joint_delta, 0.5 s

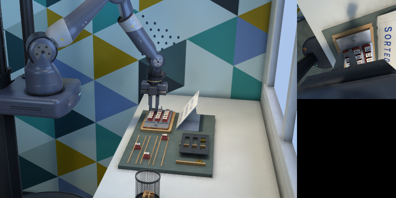R joints -27 59 86 0 36 -63, 473 209 61, -1 -1 -100, 100 0 -1, 16. Torso joints 531. Base. Camera 736 -1555 785, -15 92 -36, 99 17 2

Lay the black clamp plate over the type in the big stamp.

R500498500499503501515 B500500500
